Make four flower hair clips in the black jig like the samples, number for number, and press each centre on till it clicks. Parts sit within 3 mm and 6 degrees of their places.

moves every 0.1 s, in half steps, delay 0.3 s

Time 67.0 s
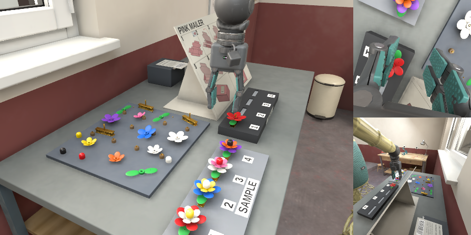C529 R531575408498600493405501531050e596464500

R432500460504464502500e442518459
R432500458502464502500e444520459
R432502460502464502500e446522457
R432506460504464502500e446524457
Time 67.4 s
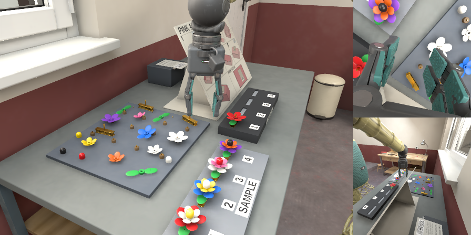C529 R516575400500600495400500504050e582468491

R436514462504464502500
R442522465502464502500
R455532473502466502500
R469538482502466502500
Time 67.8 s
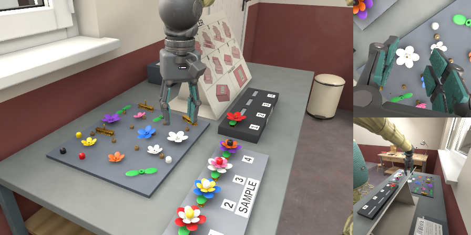C529 R502575391500600497403500477050e570473481

R483536489502468502500
R492526496502476502500e484524497
R498516500502486500500
hold
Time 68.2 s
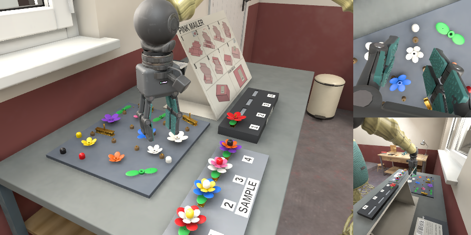C529 R492582385500600499412500452050e561479473

hold
hold
hold
hold
